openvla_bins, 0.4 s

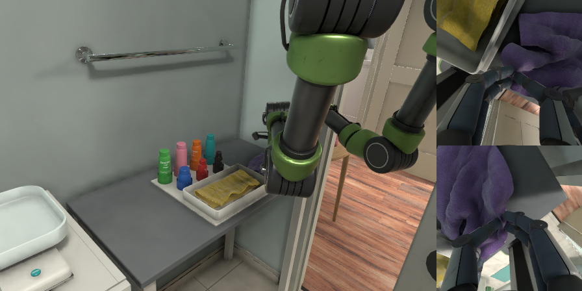R 266 52 1191, 0 91 42, 99 -4 9, 2, tips 0 -21 144, 12 -2 145, -12 -2 145. L 195 80 1112, -6 92 39, 29 -35 89, 0, tips 0 16 144, 12 -2 144, -12 0 146. Base. Camera 581, 5 -91 -41

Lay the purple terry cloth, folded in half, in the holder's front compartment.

128 127 127 128 128 128 0 128 128 128 128 128 128 128 128 128 128 127 128 128 128 128 0 128 128 128 128 128 128 128 128 128 128 128 128
